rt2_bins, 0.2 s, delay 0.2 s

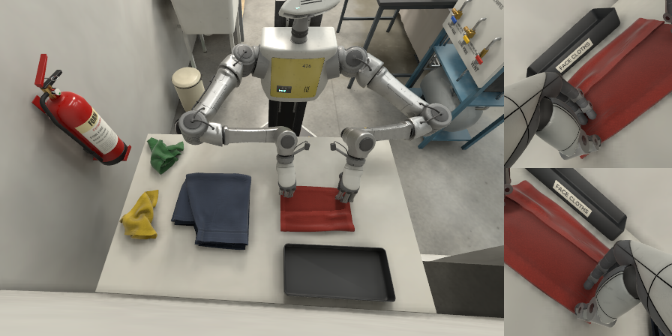R 593 -21 19, 3 0 -100, 100 9 3, 13, tips 15 30 134, 16 71 136, 7 47 80, -11 44 71. L 593 188 18, 3 -1 -100, -99 12 -3, 25, tips 15 -30 134, 25 -71 136, 6 -71 135, -11 -71 132. Base. Camera 991 -107 919, -48 -7 -87, -6 100 -4

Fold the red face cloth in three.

0 130 129 128 128 128 128 254 128 131 128 129 125 128 128 128 128 128 128 128 130 128 128 128 128 128 231 128 126 128 128 131 128 128 131 128 128 131 128 128 128 128
